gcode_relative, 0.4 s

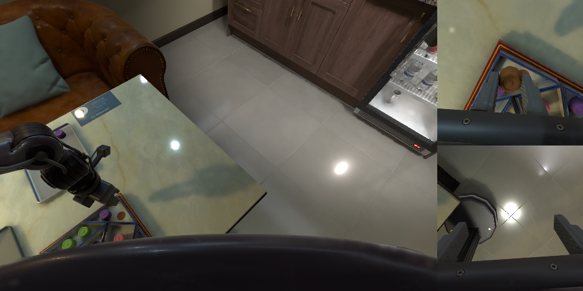R 457 -436 485, 0 0 -100, 0 -100 0, 110. L 315 314 85, 0 0 -100, -41 -91 0, 28. Base. Camera 124 -1 696, 52 -1 -86, -2 -100 0

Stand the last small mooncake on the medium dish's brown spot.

T1 G91 G1 X-0.1 Y-0.5 Z-0.2
T2 G91 G1 X0.1 Y-0.5 Z0.2 A0.0 B0.0 C0.0 S26.9
M100 (base) -12.0 -12.3 1.0
